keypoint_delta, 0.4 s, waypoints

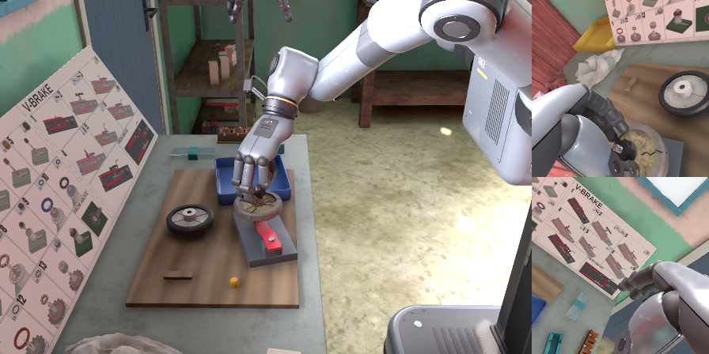R -15 249 1146, 0 100 0, -100 0 3, 96, tips 17 -13 122, 29 106 123, 6 107 125, -18 107 121. L -25 482 806, 0 100 -1, 50 1 86, 35, tips 17 -21 124, 26 -72 125, 6 -72 125, -13 -41 64. Camera 581, -1 49 87, 100 1 0

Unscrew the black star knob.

R500500500 L502500500521499463477500539t500500500i500500500m500500500r500501503
